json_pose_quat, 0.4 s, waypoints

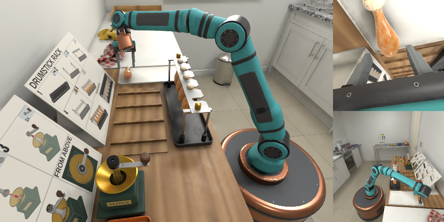R 698 -507 928, 11 55 -83, -98 20 0, 65. Camera 798 410 1394, -25 -71 -65, -95 33 1
{"arm": {"position": [0.698, -0.507, 0.928], "rotation": [0.227, -0.605, 0.740, 0.185], "gripper": 0.065}}

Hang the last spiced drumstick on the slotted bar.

{"arm": {"position": [0.701, -0.490, 0.887], "rotation": [0.226, -0.608, 0.738, 0.187], "gripper": 0.060}}
